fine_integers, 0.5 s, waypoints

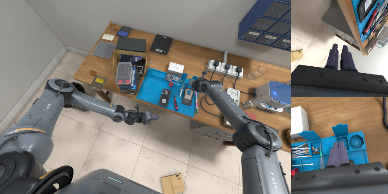R 728 -190 47, 59 0 -81, 0 -100 0, 1. L 373 -2 27, 36 -68 -64, 42 -50 76, 12. Camera 213 19 801, 34 12 -93, 34 -94 0
72769,-18991,4659,-29867,18,-9684,123,37314,-165,2709,21666,7007,1866,1234

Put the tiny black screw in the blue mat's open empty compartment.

74033,-19582,4244,-29721,2,-10197,0,37302,-147,2729,21667,7005,1859,1234
